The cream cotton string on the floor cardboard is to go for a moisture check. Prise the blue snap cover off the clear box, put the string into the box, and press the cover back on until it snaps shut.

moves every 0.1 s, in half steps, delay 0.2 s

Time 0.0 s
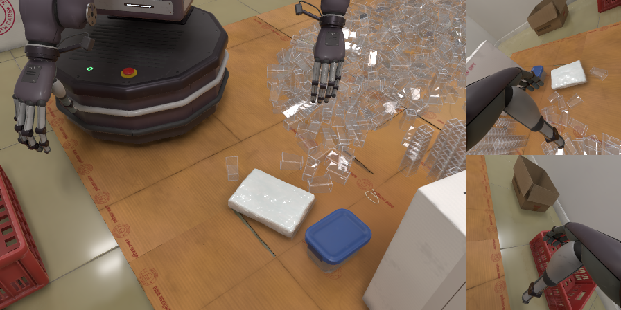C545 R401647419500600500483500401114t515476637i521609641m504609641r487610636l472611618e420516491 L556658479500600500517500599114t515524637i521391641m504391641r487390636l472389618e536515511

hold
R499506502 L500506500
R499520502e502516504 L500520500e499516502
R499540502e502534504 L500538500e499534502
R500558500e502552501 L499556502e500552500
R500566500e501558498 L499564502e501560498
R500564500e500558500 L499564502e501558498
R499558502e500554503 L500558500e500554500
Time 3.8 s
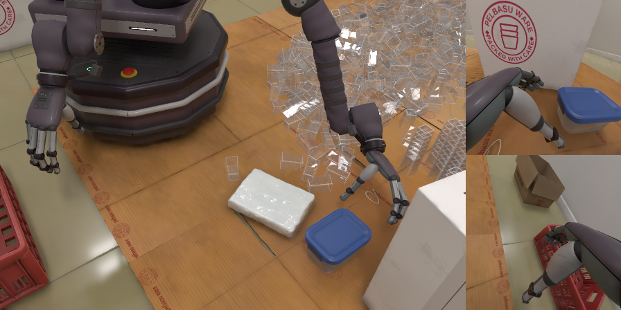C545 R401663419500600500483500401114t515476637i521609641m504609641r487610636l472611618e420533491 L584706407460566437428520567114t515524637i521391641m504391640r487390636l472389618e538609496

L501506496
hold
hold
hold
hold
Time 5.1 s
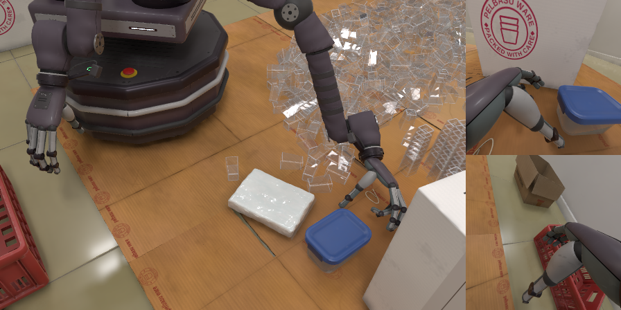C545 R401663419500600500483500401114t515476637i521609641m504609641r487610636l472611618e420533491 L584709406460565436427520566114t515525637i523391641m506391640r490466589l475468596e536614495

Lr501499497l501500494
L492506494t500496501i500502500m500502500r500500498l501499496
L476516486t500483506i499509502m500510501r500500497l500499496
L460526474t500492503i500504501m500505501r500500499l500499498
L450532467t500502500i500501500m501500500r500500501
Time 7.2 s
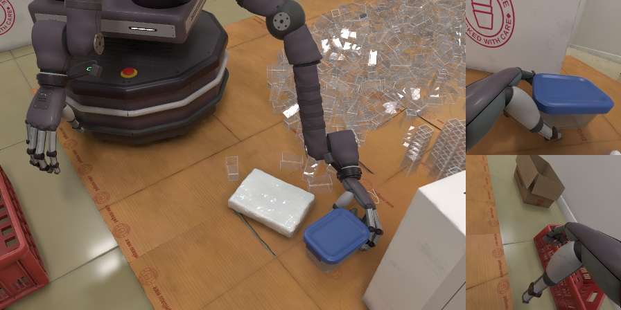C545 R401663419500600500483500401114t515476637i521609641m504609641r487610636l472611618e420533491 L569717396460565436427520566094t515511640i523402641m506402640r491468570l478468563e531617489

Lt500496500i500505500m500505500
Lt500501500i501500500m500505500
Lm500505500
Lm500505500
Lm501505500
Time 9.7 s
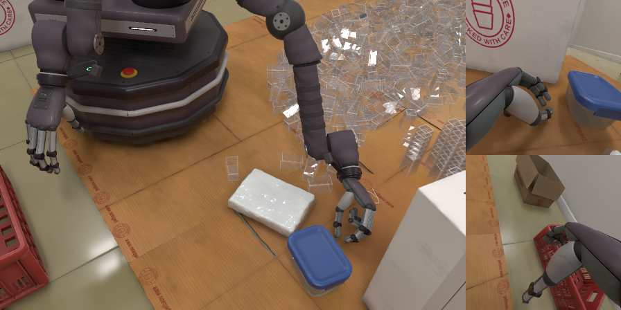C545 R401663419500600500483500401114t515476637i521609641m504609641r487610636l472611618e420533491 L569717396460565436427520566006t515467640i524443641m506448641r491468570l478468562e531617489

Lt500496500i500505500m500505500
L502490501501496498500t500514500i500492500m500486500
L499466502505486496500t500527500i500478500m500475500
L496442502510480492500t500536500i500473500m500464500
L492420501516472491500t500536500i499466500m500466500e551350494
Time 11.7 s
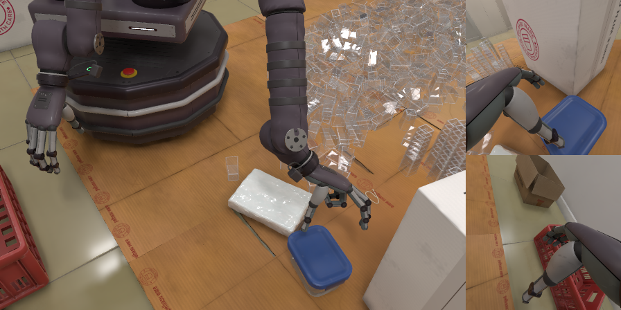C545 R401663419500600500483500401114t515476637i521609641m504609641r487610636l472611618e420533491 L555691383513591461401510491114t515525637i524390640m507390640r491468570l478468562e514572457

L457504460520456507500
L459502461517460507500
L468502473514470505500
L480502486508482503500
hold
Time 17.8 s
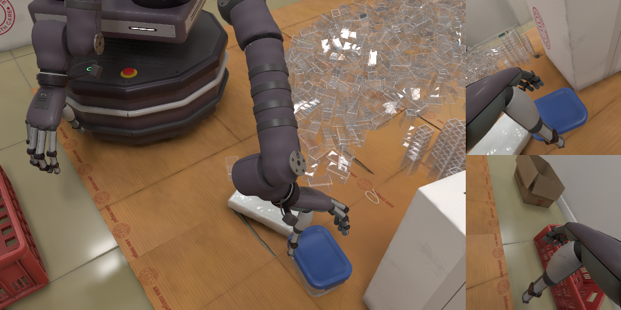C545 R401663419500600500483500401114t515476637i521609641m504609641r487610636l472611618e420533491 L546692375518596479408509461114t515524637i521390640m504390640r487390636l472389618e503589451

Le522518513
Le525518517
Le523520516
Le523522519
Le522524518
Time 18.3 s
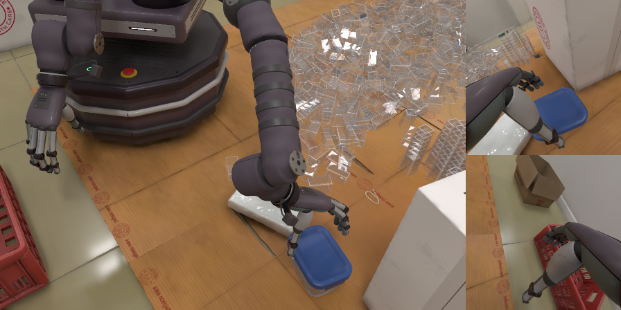C545 R401663419500600500483500401114t515476637i521609641m504609641r487610636l472611618e420533491 L546692375518596480408509461114t515524637i521390640m504390640r487390636l472389618e506592453

Le520526517
Le519526518
Le517530517
L500500500e516530519
Le513532519
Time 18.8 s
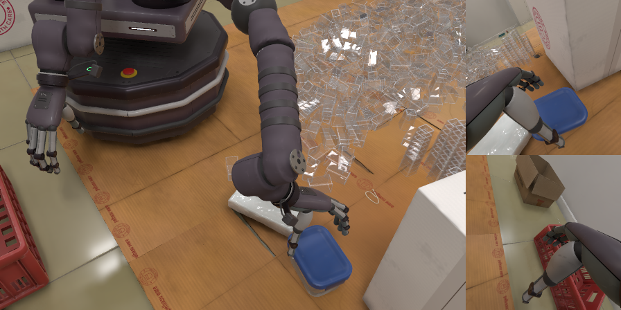C545 R401663419500600500483500401114t515476637i521609641m504609641r487610636l472611618e420533491 L546692375518596480408509461114t515524637i521390640m504390640r487390636l472389618e510598457

Le512534521
Le511536520
Le508538520
Le507538522
Le503540519
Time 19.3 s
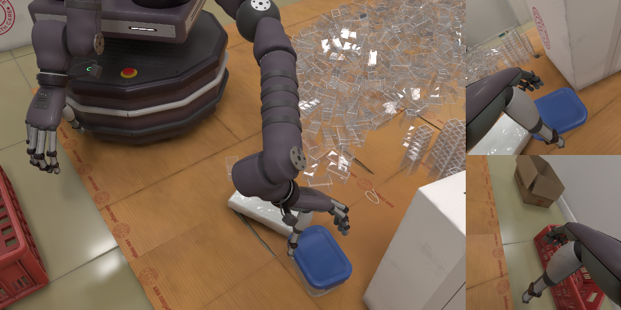C545 R401663420500600500483500401114t515476637i521609641m504609641r487610636l472611618e420533491 L546692375518596480408509461114t515524637i521390640m504390640r487390636l472389618e513605461

Le501542520
Le496544519
Le492546519
Le489546519
L504508498e481540509
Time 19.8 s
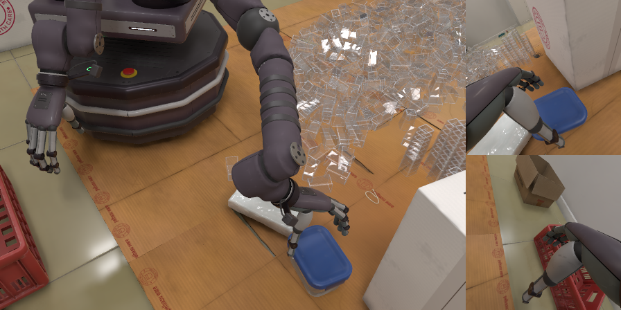C545 R401663419500600500483500401114t515476637i521609641m504609641r487610636l472611618e420533491 L546692375518596479408509461114t515524637i521390640m504390640r487390636l472389618e512614465

L510526490e469520488
L514546483500498500500e451500466
L515558479e433480449
L513556482
L511540488498500499500
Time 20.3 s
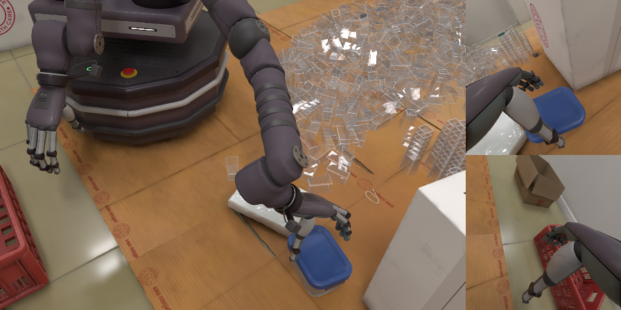C545 R401663419500600500483500401114t515476637i521609641m504609641r487610636l472611618e420533491 L548698373518596480409508460114t515524637i521390640m504390640r487390636l472389618e505617462

L506526495
L498518496
L491514491498502499500
L493512493e483504496
L503512500500500500500e495514504
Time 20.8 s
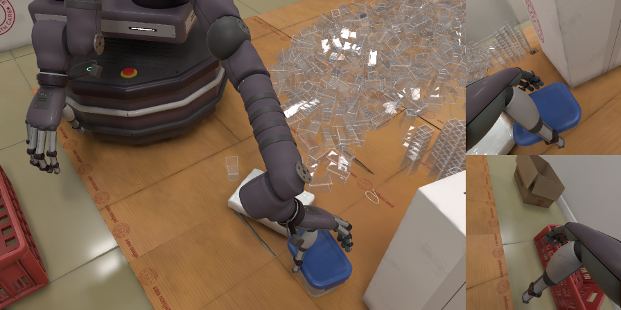C545 R401663419500600500483500401114t515476637i521609641m504609641r487610636l472611618e420533491 L549704371518596479408508461114t515524637i521390640m504390640r487390636l472389618e495612453

L507510505
L510512510
L507506507501498498500
hold
L500500500
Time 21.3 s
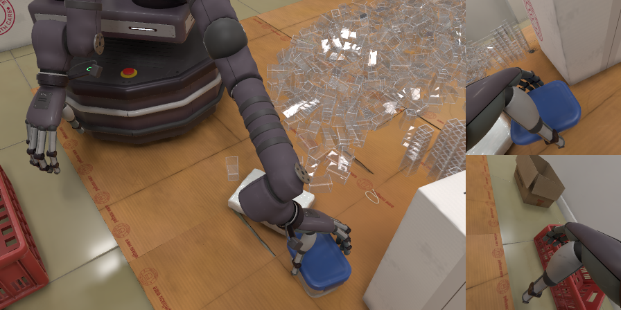C545 R401663420500600500483500401114t515476637i521609641m504609641r487610636l472611618e420533491 L550705371517596479408508461114t515524637i521390640m504390640r487390636l472389618e494613454

hold
hold
hold
Lt500498501i500502500m500501500r500501500l500501500
Lt500488502i500506500m500505500r500505500l501504502
Lt500489502i500506500l501504502
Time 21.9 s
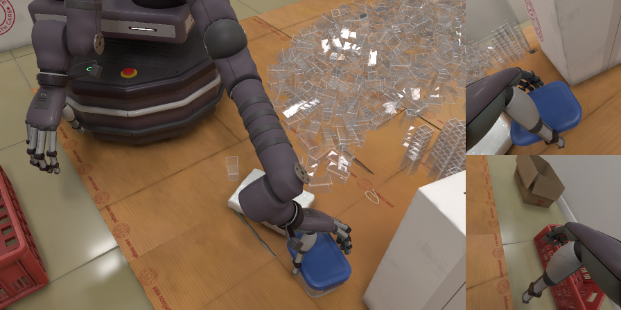C545 R401663419500600500483500401114t515476637i521609641m504609641r487610636l472611618e420533491 L550705371518596479409509461114t515525637i521390640m504390640r487390636l472389618e494614454

Lt500497501i500506500m500505500r500505500l500508502
Lt500495501i500502500m500501500r500501500l500504501
Lt499485503i500505501m500502500r500502500l500499500
Lt499476504i500507502m500503501r500502500l501500500
Lt499476503i500512502m500506501r500504501
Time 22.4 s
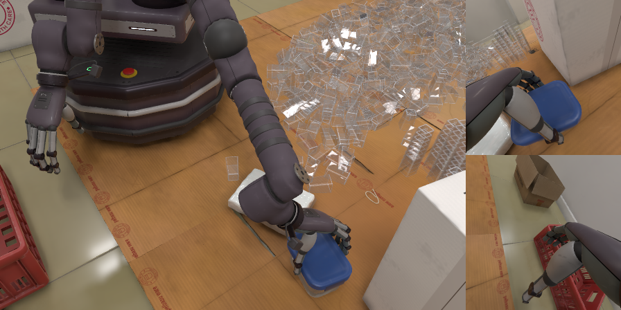C545 R401663419500600500483500401114t515476637i521609641m504609641r487610636l472611618e420533491 L550705371518596479409509461107t516518639i521396640m504395640r487395636l472395620e494614454

Lt499478503l500502501
Lm500507500l500503501
Li500513501
Lt498479502l500502501
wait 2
L504496501
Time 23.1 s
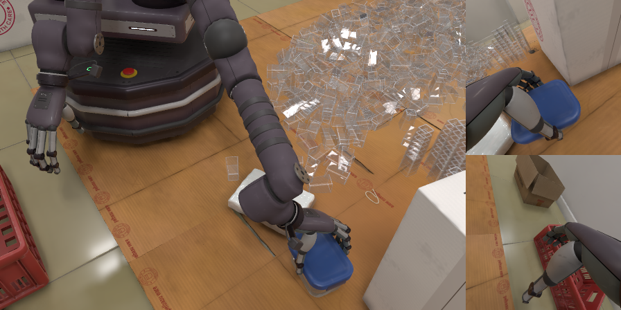C545 R401663419500600500483500401114t515476637i521609641m504609641r487610636l472611618e420533491 L550705371518596479408509461104t517513640i521394640m504394640r487393636l472393620e494614454

L510484500498500499500t496482502i500516502m500509501r501505501l501504502e518526520
L500480500498502499500e528548539
L490478500500506500500e536556550
L482478502502508501500t495482501m501510500r501505501l500503501e532546545
L483474503502510501500e534532539
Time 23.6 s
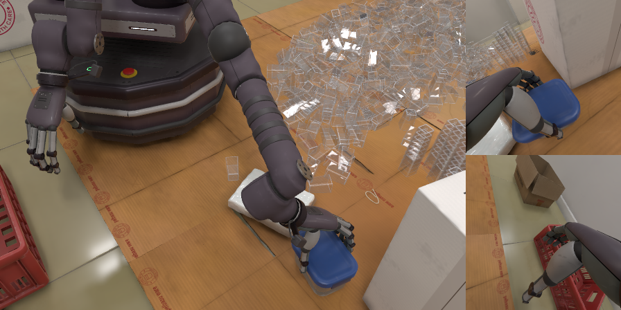C545 R401663419500600500483500401114t515476637i521609641m504609641r487610636l472611618e420533491 L550703371518596479408509461105t517513640i521393640m504393641r487393636l472393620e498619459

L478462504500516500500e547532552
L465448508500526500500e563532566
L445448513500536500500t494483501r501504501l501504502e572530575
L430460517502544501500e573518573
L421478518502548501500e569504565
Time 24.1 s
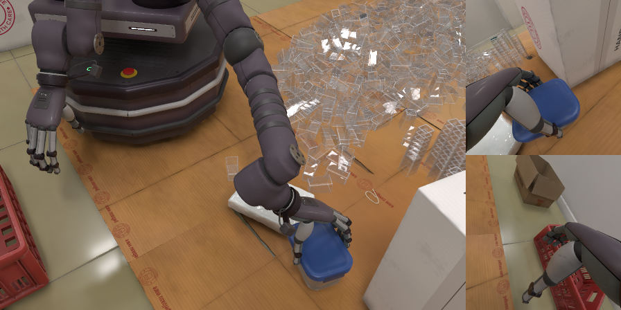C545 R401663420500600500483500401114t515476637i521609641m504609641r487610636l472611618e420533491 L543693372515596476403509477105t516512641i521392640m504392640r487391636l472392620e508626470

L419490519502550501500e564490555
R503504500498498499500 L420498517500550503500e559478544
R509510494498496496500 L420500517500548503500e558466533
R517518490497494493500 L421500518502548501500e551466528
R525522486497492490500 L421500518500548500500
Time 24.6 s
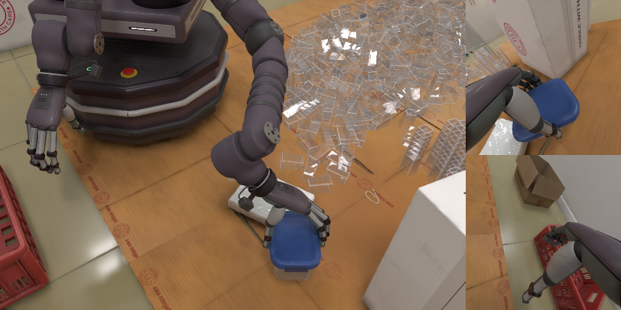C545 R402664419500600500484500401114t515476637i521609641m504609641r487610636l472611618e419533490 L528692375507596473401509507105t515512641i521392640m504392640r488391636l472392620e520625481

R531528483495488489500 L422500517500548500500
R535532478496486488500 L422500517499548502500
R538534478495486487500 L422500517499548502500
R539534476495486487500 L423498519500548500500e521496529
R539532476493486485500 L423498522500548500500e519496528
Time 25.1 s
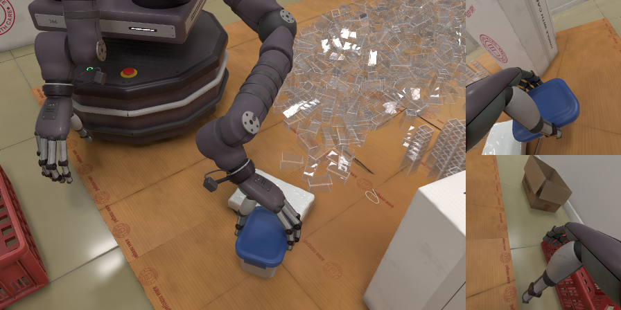C545 R409670415508600498493499400114t515476637i521609641m504609641r487610636l472611618e411535482 L510692378497596473410509543105t515512641i521392640m504392640r488391636l472392620e527622487

R537532479495486487500 L422500524502550501500e518496527
R535530478495488487500 L427500524500550500500
R533530481495488487500 L426500526500548500500
R530528482496490488500 L427498527499548502500t495484501i500518502r501504500
R528526485495490489500 L426498529500548503500e517484514
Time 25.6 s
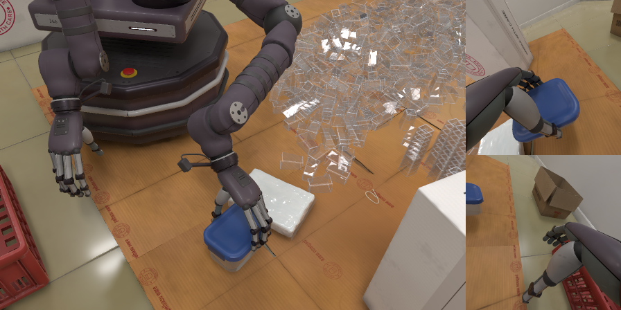C545 R416675411516599496501496400114t515476637i521609641m504609641r487610636l472611618e402540473 L496692383489596475428509568105t515512641i521392640m504392640r488391636l472392620e531621492

R525524486497490490500 L426500529502548501500e515484510
R522522486496492492500 L427500527500548500500
R521520488496492492500 L426502526500548500500
R520516489496494492500 L426506526499548502500e509478494
R517514490497494493500 L428516526499546502500e504482491
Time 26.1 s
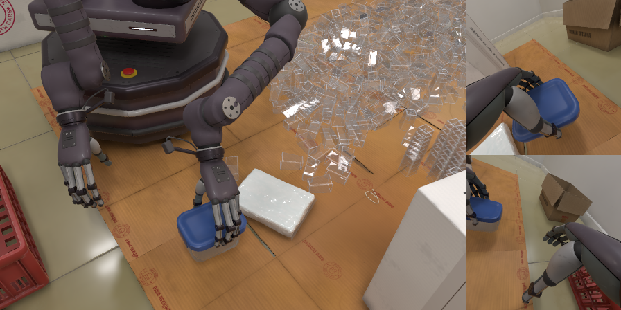C545 R422680408523597495507493400114t515476637i521609641m504609641r487610636l472611618e397546468 L480692389481596481455509589105t515512641i521392640m505392640r488391636l472392620e534617493

R513514492499496494500 L435534523499542502500e498492486
R509510494498496496500 L447550519500536500500t496485501r500505501e491502484
R505506496 L462558512500526500500
L475554507500516500500
L485546504
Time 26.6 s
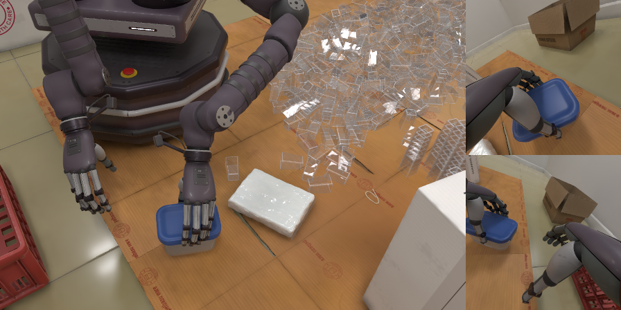C545 R425682406526596494510491401114t515476637i521609641m504609641r487610636l472611618e394549466 L468699393476596487481509598105t515512641i521392640m505392640r487391636l472392620e533616491

L490534503500504500500
hold
hold
hold
hold
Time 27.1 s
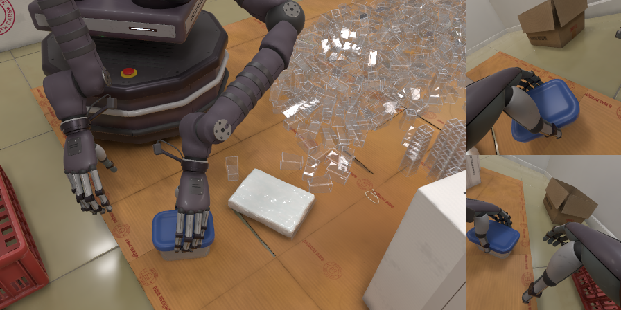C545 R425682406527596494510491401114t515476637i521609641m504609641r487610636l472611618e394549466 L465705394476596488485508599105t515512641i521392640m504392640r487391636l472392619e531618489

Lt497485501i499519502
Lt498489501i500514502m500508500r501503500l501504502
Lt499496501i500505501m500503500r500501500l500501501
Lt499501500i500499500m500499500r500499500
Lt499503500i500497500l500498499
Lt500503500i500497500l500496498
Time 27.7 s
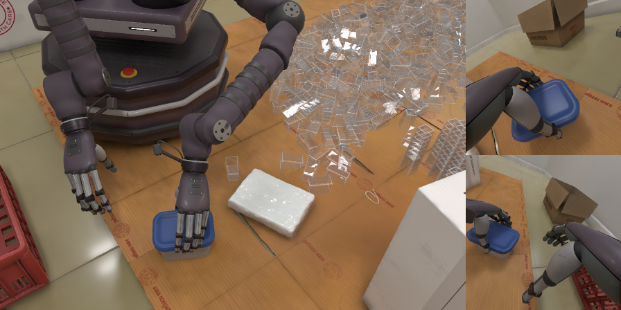C545 R425682406527596494510491401114t515476637i521609641m504609641r487610636l472611618e394549466 L465705394476596488485508599108t516514640i521391640m504391640r487391636l472391619e531618489

Lt500501500r500501500
L500502500r500501500l500498499
hold
Lt500497500
hold
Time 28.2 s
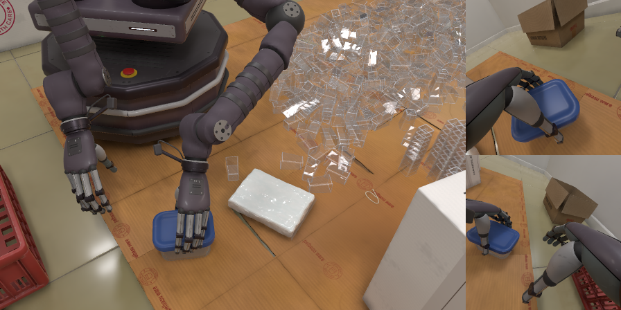C545 R425682406527596494510491401114t515476637i521609641m504609641r487610636l472611618e394549466 L466705394476596488485508599114t515519639i521388640m504390640r487390636l472388617e531618489

Lt499498499
Lt497504498
Lt497507497
Lt497505498r500502501
Lt499502499
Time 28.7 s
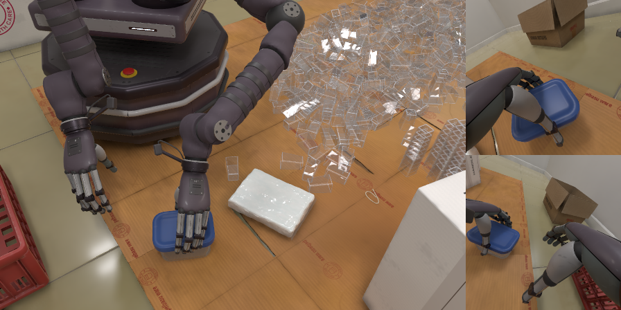C545 R425682406527596494510491401114t515476637i521609641m504609641r487610636l472611618e394549466 L466705394476596488485508599114t513524636i521388640m504390640r487390636l472388617e531618489

Lt502493504r500501500
Lt503491504
Lt502492503
Lt501494502
Lt500496501
L500500500t499500500
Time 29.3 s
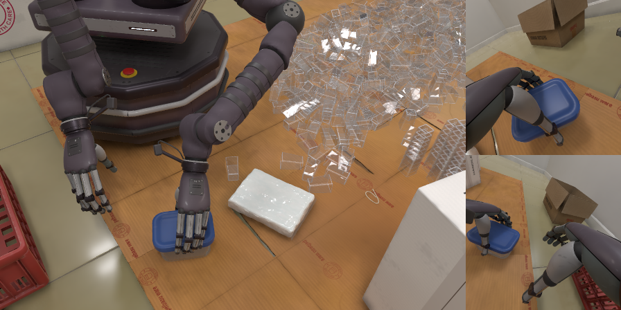C545 R425682406526596494510491401114t515476637i521609641m504609641r487610636l472611618e394549466 L466706394476596488485508599114t515520638i521388640m504389640r487390636l472388617e531618490

Lt499504498
Lm500502500
hold
Lt499500500r500501501
Lt500499500
Lr501500500
Lr500500499
hold
Lt499498501
Lt499499501
Lt499498501m501500501r500500501
Lt500496501
hold
Lt500497501m500501500
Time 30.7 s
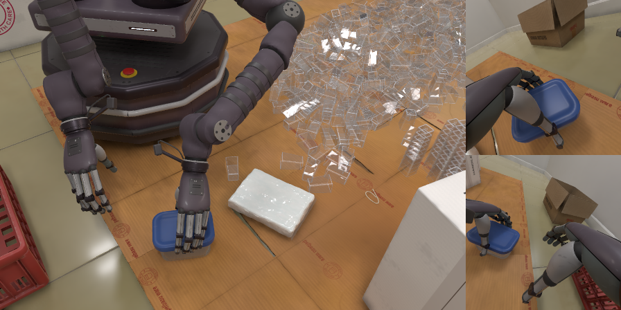C545 R425682406527596494510491401114t515476637i521609641m504609641r487610636l472611618e394549466 L466705394476596488485508599114t514523636i521388640m505390641r487390636l472388617e531618489

Lt500498501r500501500
hold
Lt500497501m500502500r500502500
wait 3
Lm499502500r500502500
hold
Lm500503499
hold
Lm500503500
hold
Lr501502500
Lt499497501
hold
Lr500502501
Lm500503501
hold
hold
L500498500
L505482503m501503500r501503500e510490507
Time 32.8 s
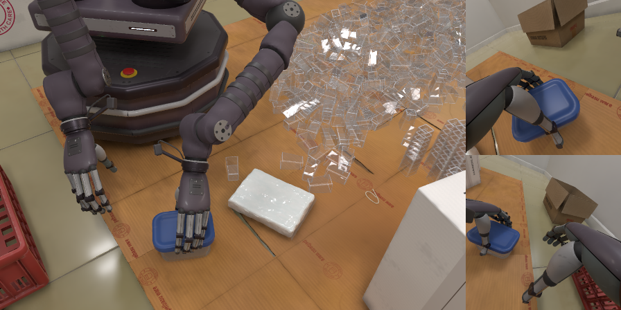C545 R425682406527596494510491401114t515476637i521609641m504609641r487610636l472611618e394549466 L466705394476596488485508599114t515523635i521388640m504390641r487390636l472388617e531618489

L513460506499500502500e521474512
L535438510497500508500e537456528
L556430515495500514500t500497502r500499500e549440542
L579446516493498524500t501501502m499498500r499498500l500499500e554436555
R504502498 L589468519491498533500t501504500i500501500r499497500l500501500
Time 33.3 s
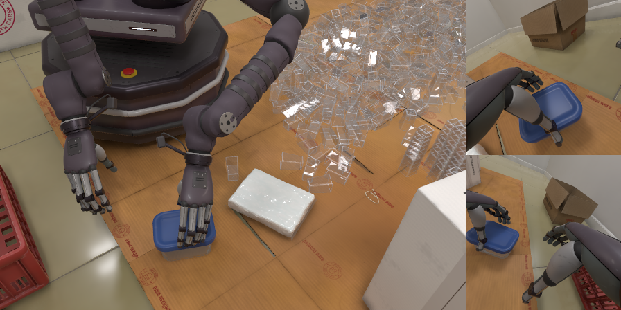C545 R425682406527596494510491401114t515476637i521609641m504609641r487610636l472611618e394549466 L470697395473595487485509598114t514520637i521388640m505393641r488393636l472388617e536613493

R526506491 L592492518491496540500i500502501
R554510482 L587504515492496543500
R586514472 L584514510492496543500t500501500
R606518464 L581518503492496543500
R619518459500498500500 L574528498492498543500
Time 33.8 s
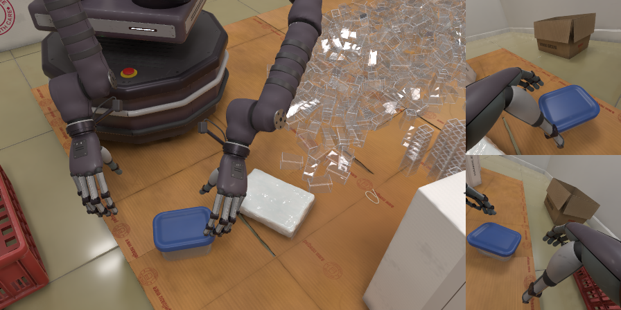C545 R434684403527596494510491401114t515476637i521609641m504609641r487610636l472611618e400552467 L487695398447583481480509598114t515524637i521390641m504391641r487390636l472393620e543596496

R622520458 L560540498493500541500
R617520462 L539554496494502540500
R611520468 L523562494496504537500
R598520478 L512560494498504530500
R585520486 L506552495498502523500
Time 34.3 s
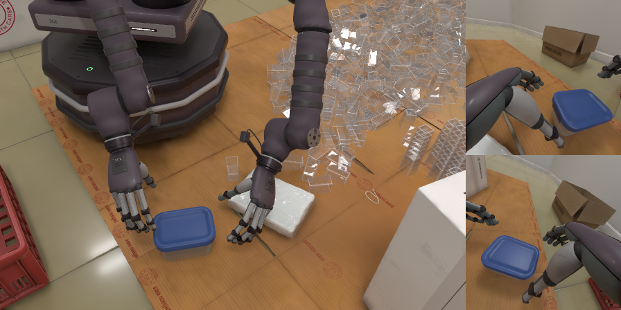C545 R455688395526596495511492401114t515476637i521609641m504609641r487610636l472611618e420566475 L496702397428565478478508597114t515524637i521390641m504391641r487390636l472393620e537596483

R568520497 L502534497500500514500
R554520503 L501520498500500507500
R534514504
hold
L500500500
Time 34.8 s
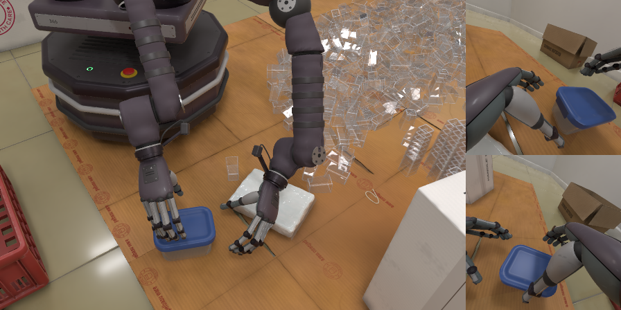C545 R469692394526596495511492401114t515476637i521609641m504609641r487610636l472611618e432579485 L496709397421557479478506597114t515524637i521390641m504391641r487390636l472393620e532606481

hold
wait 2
Lr500502500
Li501500500m501500500r500523499l499504502
Li502500500r502558483l499544504
Li503500500m502500500r503568453l503573478
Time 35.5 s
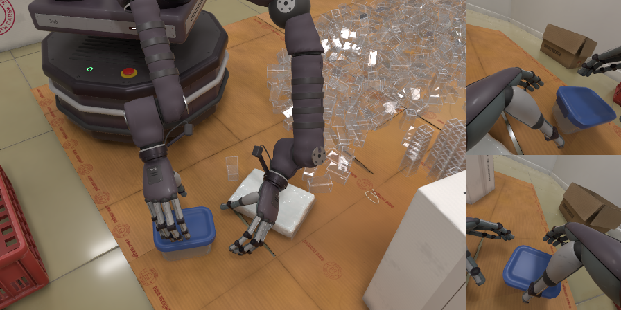C545 R469692394527596495511491401114t515476637i521609641m504609641r487610636l472611618e432580486 L496709397421557479478506597114t515524637i521390641m504391641r487392636l472393620e532605481

Lr503546440l506563444
Lr502517457l506525443
Lt500501500l502500469
Lr501500494l501498491
Ll501499497
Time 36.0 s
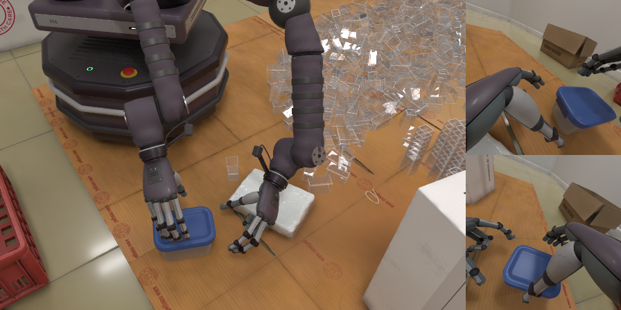C545 R469692394527596495511491401114t515476637i521609641m504609641r487610636l472611618e432580486 L496709397421557479478506597114t515524638i524390641m506391641r491468574l477470568e532605481

R503510500500496500500 L488506499500498500500t500497501i500502500m500502500
R507524500500492500500 L468518500500496500500t500490503i499506500m500506500r500500498l500499498
R510540500500490500500 L448530498500494500500t500494502i500502500m500501500r499500500l499500500e490524500
R512550501500490500500 L436538497500492500500t501500500i500502500m500501500r500500501e486534502
R511550498 L432538496498492499500t500503499l500500501e483538503
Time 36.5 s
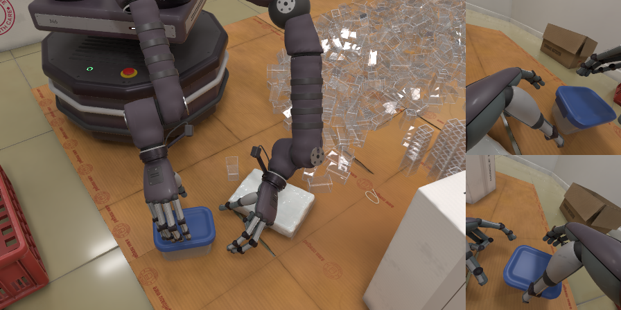C545 R470694394527596495514492401114t515476637i521609641m504609641r487610636l472611618e431583484 L494710396421557478477506597109t515519639i524394641m506395641r492468569l478468562e531607481

R508548499 L433536495498494499500i500501500e482538502
R507540497 L437528495t500501500e485532504
R504534498 L446522494500498500500e487526501
R504526498 L460512494e491516499
hold
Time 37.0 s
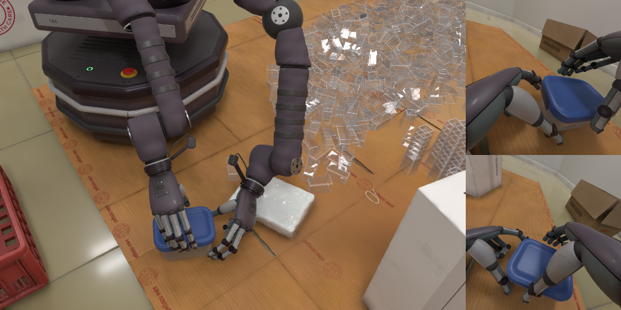C545 R472703394527596497517492402114t515476637i521609641m504609641r487610636l472611618e429594485 L481717395422557474473506596111t515521639i524395641m506394641r492468570l478468563e527615481

L490502498
hold
hold
hold
Ri500495500m500495500r500495500l500496502 Lt500495501i500504500m500505500
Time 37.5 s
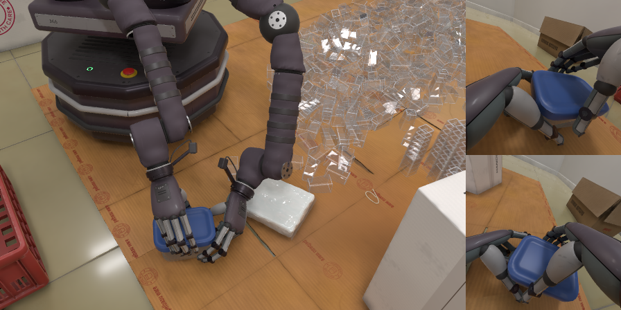C545 R472706394527596497517492402114t515475637i521609641m504609641r487610636l472611618e429597485 L477718395422557474472506596111t515521639i524395641m506394641r492468570l478468563e527616481

hold
Ri500495500m500495500r500495500 Lt500494500i500504500m500505500
Ri500495500m500495500r500495500l500493501 Lt500496500i500505500m500505500
Ri500495500m500495500r500495500 Lt500496500m500505500
Ri500501500m500495500r500495500l500498500 Lt500495500i500505500m500505500
Rt499519506i500492501m500497500r500496500 Lt500495500i500505500m500505500
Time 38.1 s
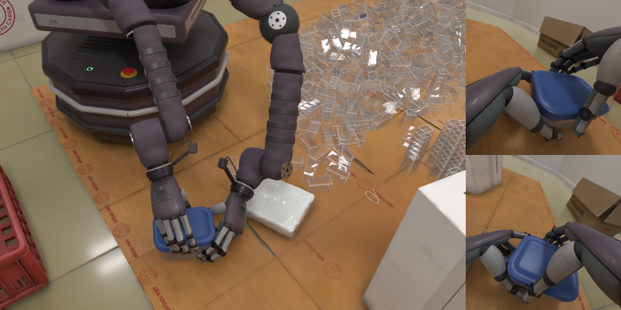C545 R472706394527596496517492402114t515474637i521602640m504602640r488603636l472603621e429597485 L477718395422557474472506596096t515513640i524402641m506402641r492468570l478468563e527616481

Rt500539508i499481501m500493500r500496500l501499500 Lt500496500i500505500m500505500
Rt500553507i499472500m500487500r500493501l500497501 Lt500501500i500505500m500505500
Rm500485499r501491501l500496501 Lt500493501r500500499l500500499
Rt498547505i500471499l500495502 Lt501474501i499513500m500512498r500500497l500500497
Lt502456497i498522498m500521496r500500496
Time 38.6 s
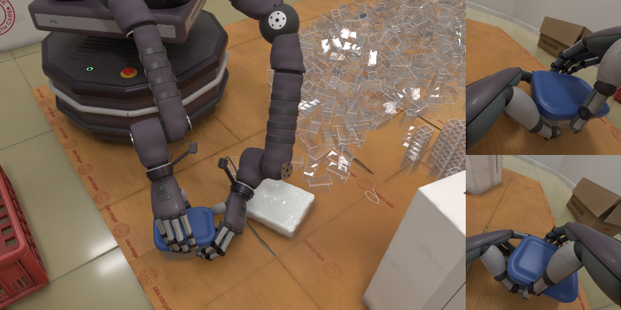C545 R472706394527596497517492402107t517480639i521602641m503602641r487602636l472603620e429597485 L477718394422557474472506596085t515508640i524407641m506408641r492468570l478468563e526616481

L500500500t502451495i498526497m500525495r500500496l500500497
Lt503451494m500526494r500500496l500499497
Li498527497r500499496l500499497
Lr500499497l500499497
Rt497546505 Lr500499497l500499497
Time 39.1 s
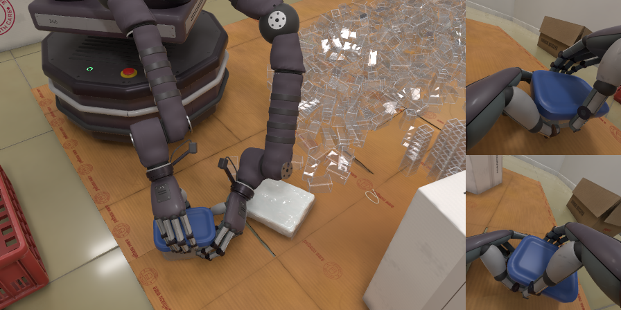C545 R472706393527596496517492402106t517481639i521601641m503602640r487602636l472603621e429597485 L477718395422557474473506596081t515505640i523408641m506408640r492467563l478467557e526616481

Lr499499497l500499497
hold
R499500502 Lr500499497l499499498
R499496502t496545505m501485500 L500502500
R499494502 L500504500r500498498l500499498
